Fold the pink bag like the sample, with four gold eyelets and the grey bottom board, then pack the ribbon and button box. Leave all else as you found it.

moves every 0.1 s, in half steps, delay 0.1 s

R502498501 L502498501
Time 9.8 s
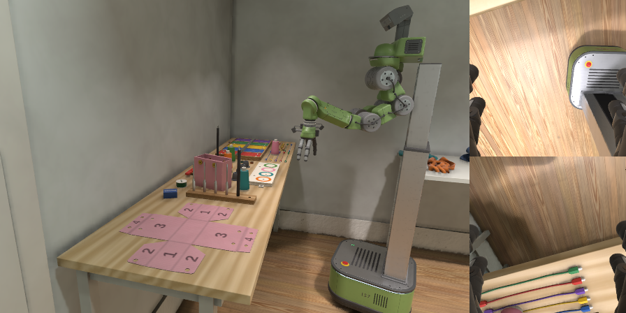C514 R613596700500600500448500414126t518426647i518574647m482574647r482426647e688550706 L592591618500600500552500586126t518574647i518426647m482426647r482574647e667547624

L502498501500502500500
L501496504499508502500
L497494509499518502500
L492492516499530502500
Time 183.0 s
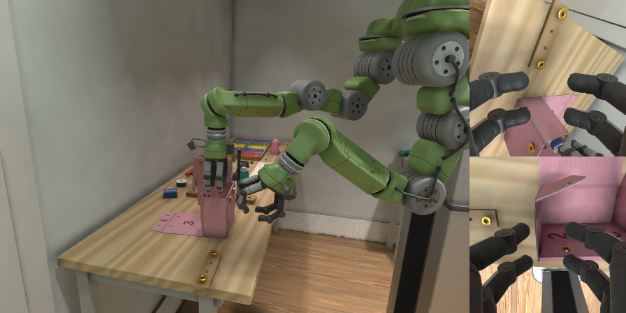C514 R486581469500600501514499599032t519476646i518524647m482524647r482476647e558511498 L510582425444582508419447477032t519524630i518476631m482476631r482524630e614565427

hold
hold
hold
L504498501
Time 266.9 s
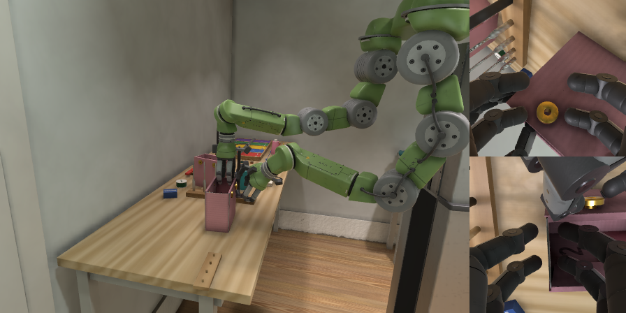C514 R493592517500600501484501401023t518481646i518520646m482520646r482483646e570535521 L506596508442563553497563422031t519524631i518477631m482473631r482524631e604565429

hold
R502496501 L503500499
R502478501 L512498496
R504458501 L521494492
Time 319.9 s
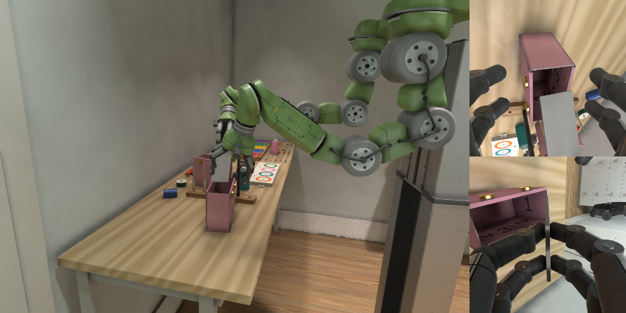C514 R491559511493567426484426435000t518494646i518507647m482507646r482494646e570530543 L496569466472592529405470504079t518547646i518452646m482452646r482548646e582546439

R501506492504512487500 L523502457473492523500
R501504492504512489500 L523502457473492523500
R503504492503510491500 L518500466478494516500
L510500482
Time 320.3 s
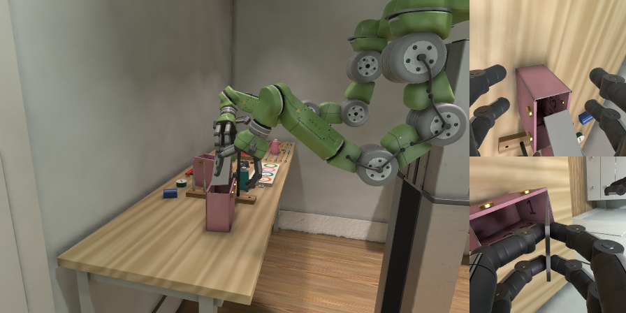C514 R491561509493569428471430435000t518494646i518507647m482507646r482494646e570530542 L500569456456589510411456506079t518547646i518452646m482452646r482548646e593552439

L504500495497500503500
hold
hold
L502498501
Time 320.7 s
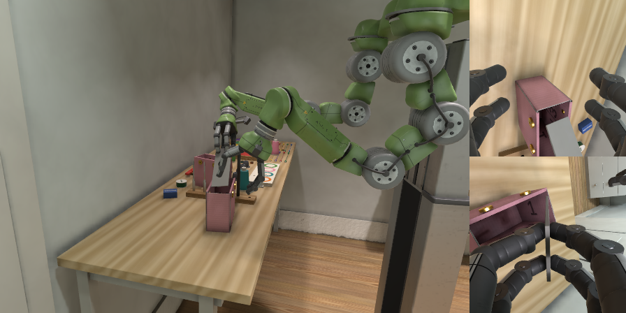C514 R491561509493570429468431435000t518494646i518507647m482507646r482494646e570530542 L501569453453588505412453508079t518547646i518452646m482452646r482548646e596554438

hold
hold
hold
L504498501
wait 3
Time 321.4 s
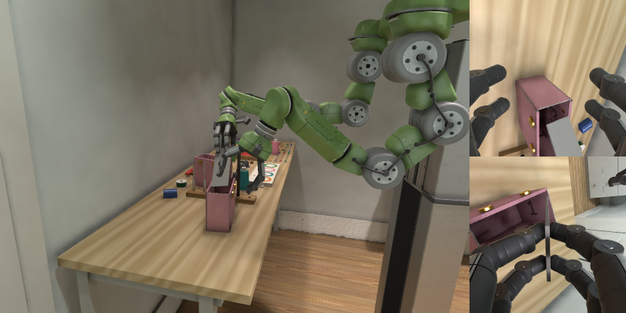C514 R491561509493570429468431435000t518494646i518507647m482507646r482494646e570530542 L501569454453588505412453508079t518547646i518452646m482452646r482548646e596554438

R501512496502506494500
R501526492504512489500
R501534485506508489500
R501536484509502497500
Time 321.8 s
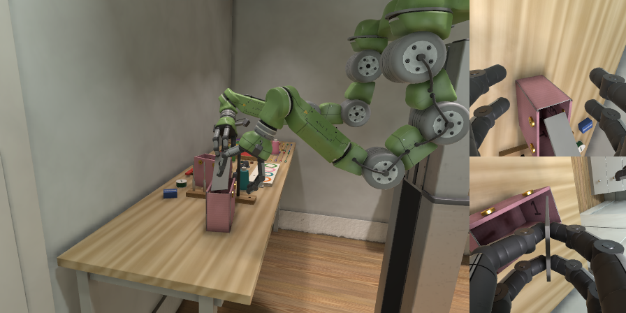C514 R490565508494571430462434436000t518494646i518507647m482507646r482494646e570530541 L501569454453588505412453508079t518547646i518452646m482452646r482548646e596554438

R501538484512498502500
R501536484511496504500
R501536484509496503500 L503498499
R501536484509496503500
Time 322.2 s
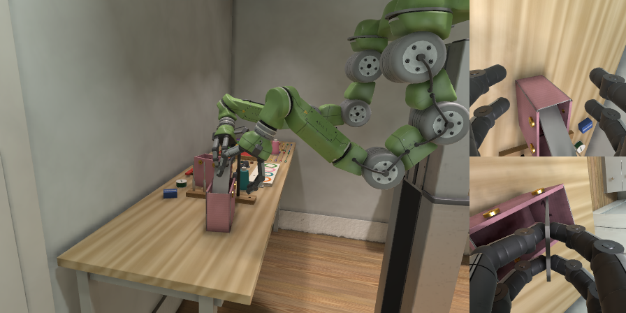C514 R490574504495576436463439430000t518494646i518507647m482507646r482494646e570533539 L501569454453588505412453508079t518547646i518452646m482452646r482548646e596554438

R501534485509496503500
R500532487509496503500
R502528488509494505500i500461471
R502528488510490508500
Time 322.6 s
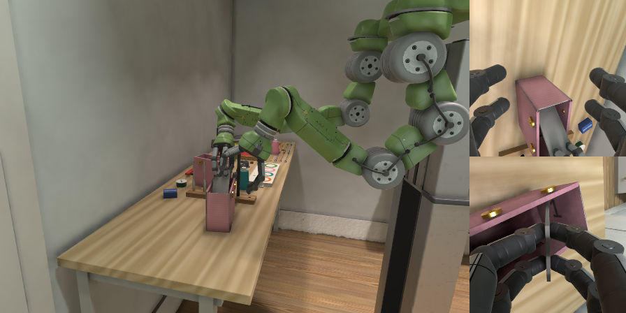C514 R490581501495580441467443425000t518494646i518507647m482507646r482494646e570536536 L501569453453588505412453508079t518547646i518452646m482452646r482548646e596553438

R502528488510488509500
R502526488510486509500
R503526491508484509500
R501522492507482511500
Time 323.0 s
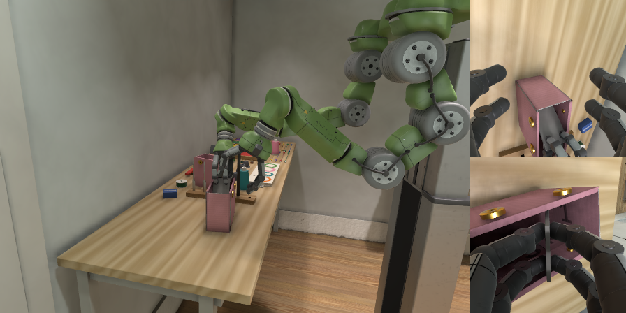C514 R490587499495584446477447418000t518494646i518507647m482507646r482494646e570538534 L501569453453588505412453508079t518547646i518452646m482452646r482548646e596554438

R501522490507482511500
R501520492507486511500
R504514495504492506500
hold
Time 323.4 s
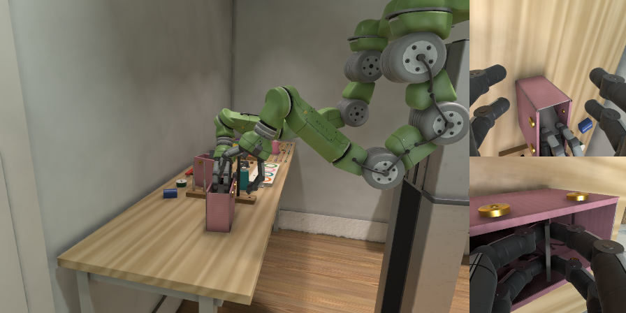C514 R489592497496586450491450414000t518494646i518507647m482507646r482494646e569540533 L501569453453588505412453508079t518547646i518452646m482452646r482548646e596554438

R502498501
hold
Rt500520489i500468480m500472484r500527484
R504500501504500501500t500507497i500488495m500490496r500510496
R504502499506500500500t500499500i500501500m500501500r500499500
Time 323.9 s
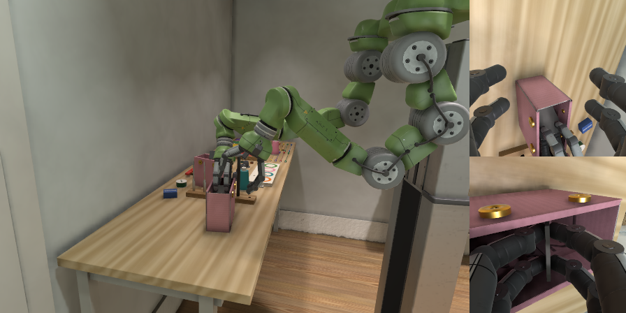C514 R489593497496587450491450414000t518493646i518507647m482507646r482493646e569540532 L501569453453588505412453508079t518547646i518452646m482452646r482548646e596554438

R503502499506500500500t500499500i500501500
R503504499506500500500t500499499i500502499m500501499r500499499
R503504499506500500500t500498499i500502499m500502499r500499499
R503504499507500498500t500495500i500506500m500505500r500495500
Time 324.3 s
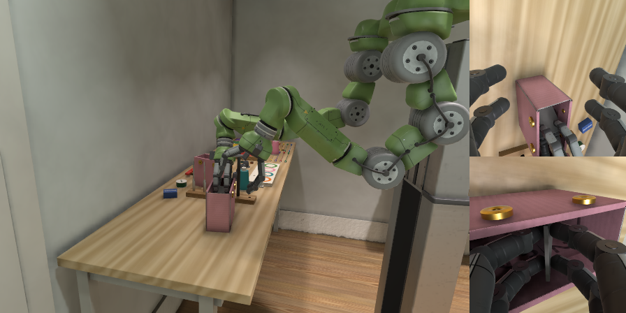C514 R490593497496589455491454411003t518491646i518509647m482509646r482491646e569540531 L501569453453588505412453508079t518547646i518452646m482452646r482548646e596553438

R502502501509500499500t500489500i500512500m500513500r500487500
R502502501508500501500t500485500i500515500m500516500r500484500
R503502499506500500500t500483500i500517500m500518500r500482500
R503502499506500500500t500483500i500518500m500518500r500482500
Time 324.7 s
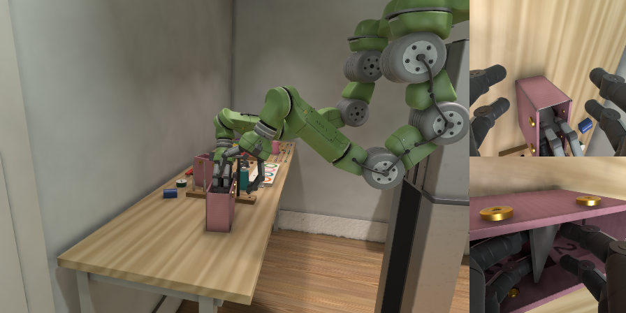C514 R490594497496591459491459409028t518478646i518522647m482522646r482478646e569540530 L501569453453588505412453508079t518547646i518452646m482452646r482548646e596554438

R502502501506500500500t500482500i500518500m500518501r500482501
R502502501508500501500t500482500i500519500m500519500r500481500
R502504501509500499500t500480500i500519500m500519500r500481500
R503504499507500498500t500477499i500519500m500519500r500481500
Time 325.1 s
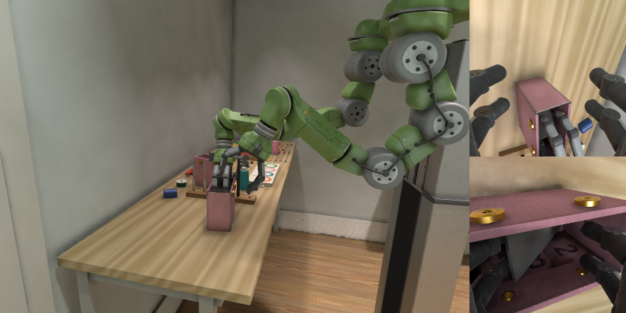C514 R490595497497593464491464407073t518455647i518544647m482544647r482456647e569539529 L501569453453588505412453508079t518547646i518452646m482452646r482548646e596554438

R502504501506500500500t500474497i500518500m500519500r500482500
R502504501508500501500t500476496i500515500m500514500r500486500
R502504501508500501500t500491499
R503504499506500500500t500504502
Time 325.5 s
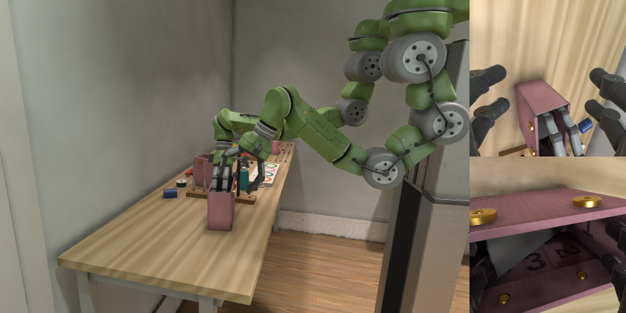C514 R490597497497595470491470405125t518424644i518565647m482565647r482435647e568539528 L501569453453588505412453508079t518547646i518452646m482452646r482548646e596554438

R502504501506500500500t500509503i500502499
R502504501509500499500t500507502
R502502501509500499500
R503502499508500501500t500501500
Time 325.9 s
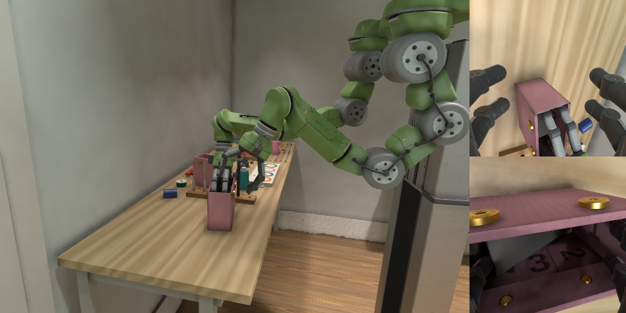C514 R489598497498597475491475404118t518433647i518567647m482567647r482433647e567538526 L501569453453588505412453508079t518547646i518452646m482452646r482548646e596554438

R503504499506500500500
R503504499506500500500
R502504501506500500500
R502506501509500499500
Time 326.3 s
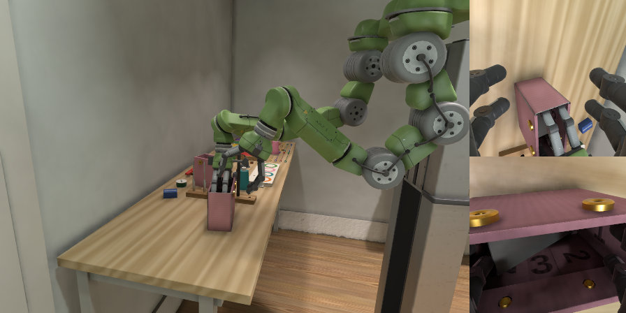C514 R490599497498598480491480403118t518433647i518567647m482567647r482433647e567538525 L501569453453588505412453508079t518547646i518452646m482452646r482548646e596553438

R502506501509500499500
R503506499506500500500
R503506499506500500500
R503504499506500500500
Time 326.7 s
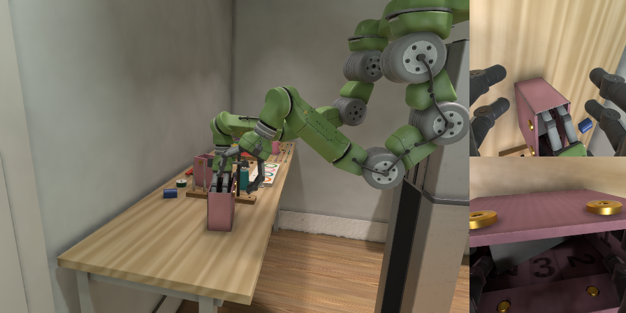C514 R490601497499599485490485402118t518433647i518567646m482567647r482433647e566538523 L501569453453588505412453508079t518547646i518452646m482452646r482548646e596554438

R502504501508500501500
R503506499508500501500
R503506499507500498500
R503506499507500498500
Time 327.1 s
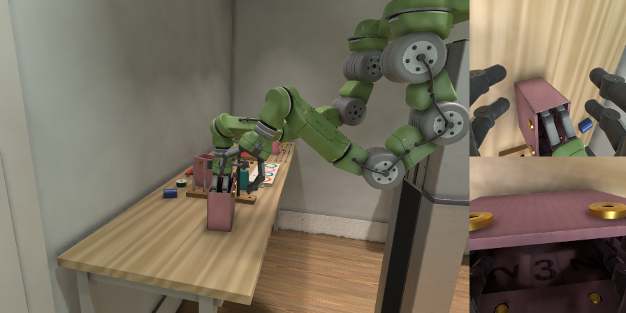C514 R490602497499600491490491401118t518433647i518567646m482567647r482433647e565538522 L501569453453588505412453508079t518547646i518452646m482452646r482548646e596554438

R502506501506500500500
R504506501506500500500
R504506501
R502506501504500501500
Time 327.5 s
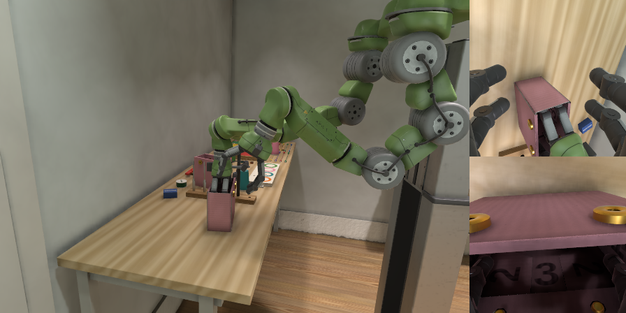C514 R490604497500600495490495401118t518433647i518567646m482567647r482433647e564537520 L501569453453588505412453508079t518547646i518452646m482452646r482548646e596554438

R502506501504500501500
R502504501504500499500
R502506501504500499500
R502506501504500501500
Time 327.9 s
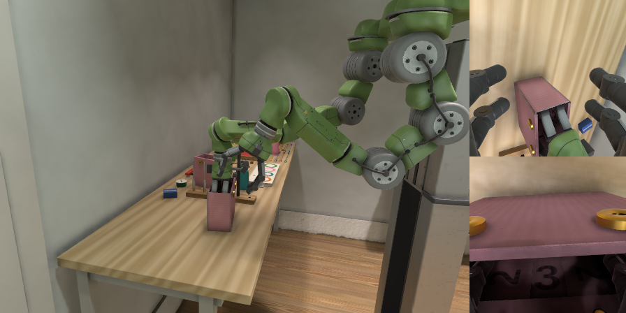C514 R490605497500600498490498400118t518433647i518567646m482567647r482433647e564537520 L501569453453588505412453508079t518547646i518452646m482452646r482548646e596554438

R502502501502500501500
R502496501
R502480501
R504462501
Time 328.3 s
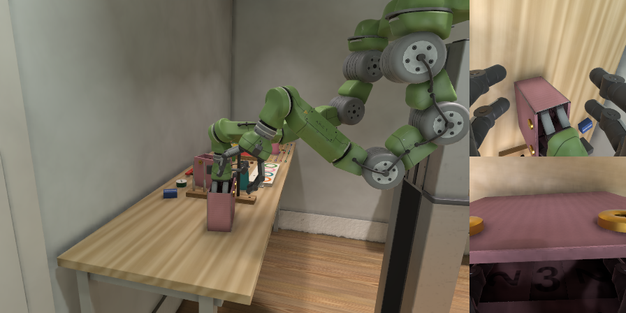C514 R490605497500600500490500400118t518433647i518567646m482567647r482433647e564537519 L501569453453588505412453508079t518547646i518452646m482452646r482548646e596553438

R502440501
R502424501
R502416501
R502418501
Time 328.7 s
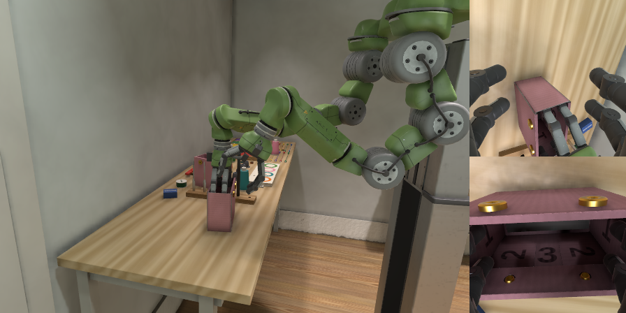C514 R490592497500600499491499400118t518433647i518567646m482567647r482433647e564533519 L501569453453588505412453508079t518547646i518452646m482452646r482548646e596553438

R502430501
R502446501
R502472501
hold
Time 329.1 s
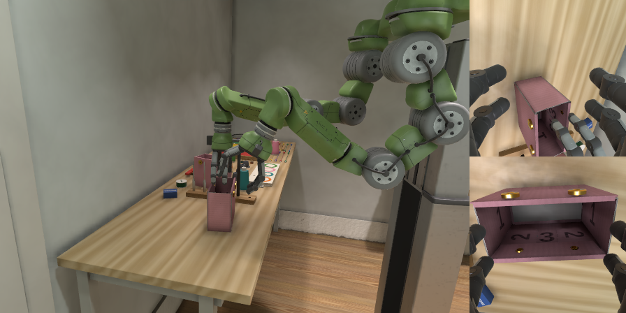C514 R490579497500600500491500400118t518433647i518567646m482567647r482433647e563527519 L501569453453588505412453508079t518547646i518452646m482452646r482548646e596554438

hold
hold
R504498501
R504494501t500505500i500494500m500495500r500505500 L500500506501492498500t500494500i500505500m500505500r500494500
R503490503t500511500i500488500m500489500r500511500 L496500513504476495500
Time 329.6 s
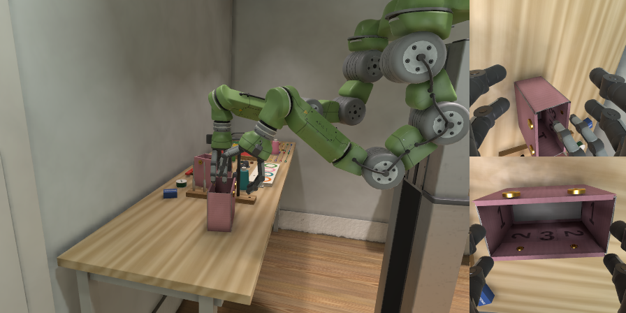C514 R489579497500600500490500400118t518433647i518567646m482567647r482433647e563526519 L501569453453588505412453508079t518547646i518452646m482452646r482548646e596553438

R503486505t500511500i500488500m500489500r500511500 L491500520508466494500i500505500m500505500
R503484505t500508500i500488500m500489500r500511500 L489498522508464494500t500496500i500505500m500505500r500495500
R502484507500502500500t500505500i500488500m500489500r500511500 L489500522509464492500i500505500m500505500r500495500
R501484511t500504500i500488500m500489500r500511500 L491500522509464492500t500492499i500511499m500512499r500488499
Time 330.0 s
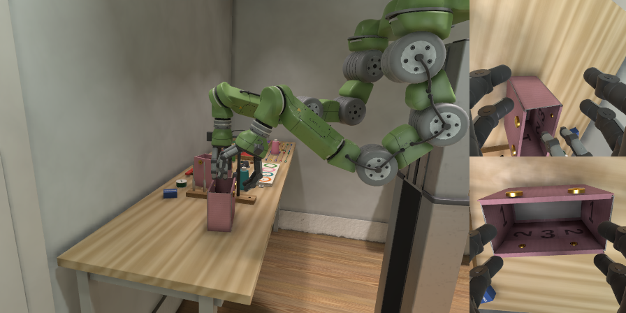C514 R490576498500600500491500400094t518445647i518554646m482555647r482445647e563525519 L499569456456590499411456487067t518541646i518458646m482458646r482542646e592551440

R503484518500504500500t500506500i500488500m500489500r500511500 L491500520508462494500t500499500i500502500m500502500r500498500
R503484528500506500500t500507500i500495500m500496500r500504500 L489500520508462494500i500499500r500502500
R503484537500508500500t500509500i500496500m500495500r500505500 L489498520509464492500
R502482539500508500500t500509500i500498500m500496500r500504500 L491500522509464492500
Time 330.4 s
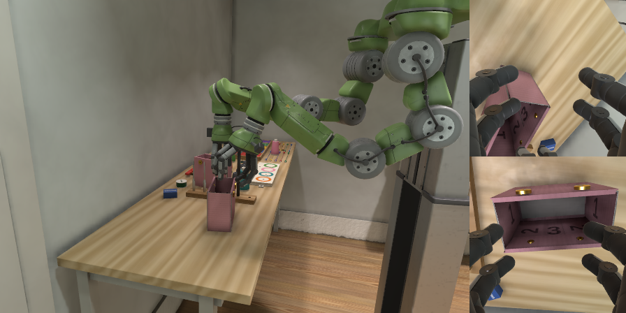C514 R490573501500600500487500401074t518452647i518541647m482543647r482457647e563523521 L497570461462592494416463460059t518538646i518463646m482463646r482536646e586548443

R502484539502508501500t500499500i500495500m500496500r500504500 L491500522508464494500
R502486539502508501500t500504500i500488499m500487499r500513499e498504514 L489500522508464494500
R502488539500508500500t500501500i500499500m500499500r500501500e497502516 L489498520508464494500e480488508
R500488538500508500500t500508499i500494499m500493499r500507499 L489500520509462492500
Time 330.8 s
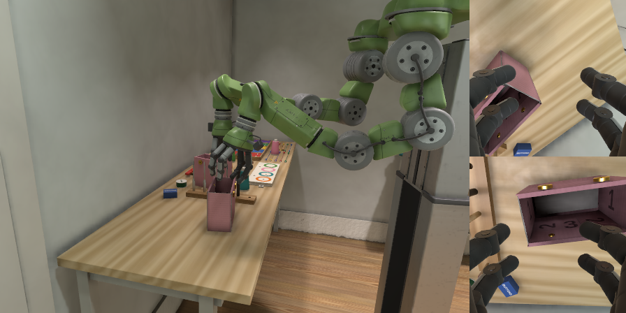C514 R490570509500600500482500402063t518457647i518536646m482538647r482463647e564523524 L494570465469595490428470438061t518538646i518461646m482462646r482539646e579543446

R501488536500508500500t500502500i500506501m500505500r500495500 L489500520509462492500
R503488537500508500500 L489500520509464492500
R503488535500508500500 L490500518508464494500
R503490530500506500500i500502500 L491500520510464495500
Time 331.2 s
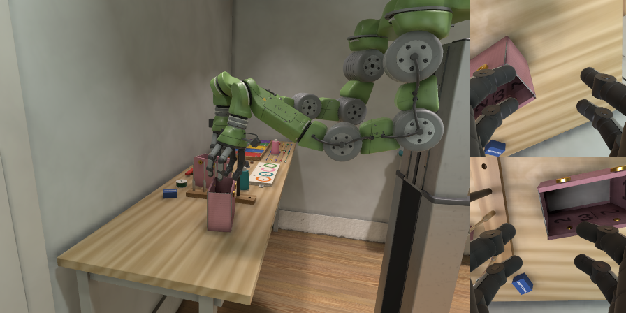C514 R489568517500600500476500403059t518462647i518537647m482537646r482463646e564522528 L492571469478597489446478418061t518539646i518461646m482462646r482539646e573538449

R502492526503506499500 L491500520510464495500
R501492522502506501500 L490500518509464492500
R502490520500504500500 L488500517509464492500
R502492520500504500500 L488500517508464494500
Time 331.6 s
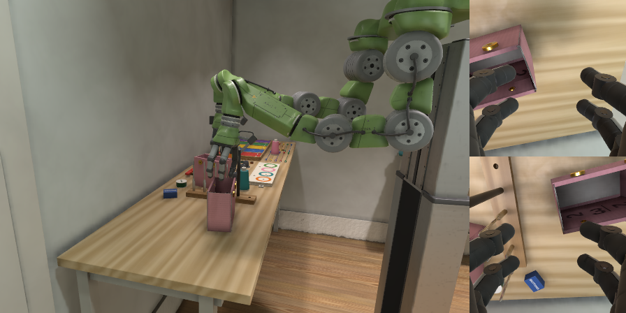C514 R489566523500600500471500404062t518461647i518539647m482539646r482462647e564521530 L490571473485598490469486406061t518539646i518461646m482462646r482539646e567532452

R501494515 L490500518508462494500
R504498508500502500500 L492500518508464494500
R504498501 L490500518510464495500
L489500520511464493500
